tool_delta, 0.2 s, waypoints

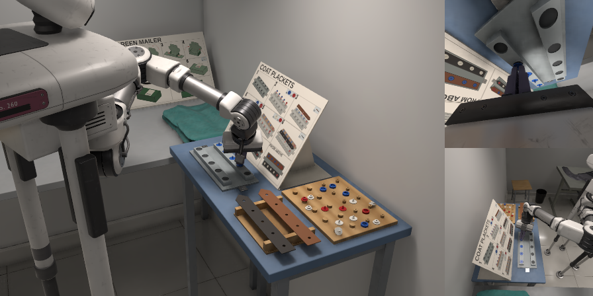R 48 697 1268, -5 88 48, -100 0 -10, 3. Camera 741, 0 46 89, 100 1 0

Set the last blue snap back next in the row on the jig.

R502500504500500500497
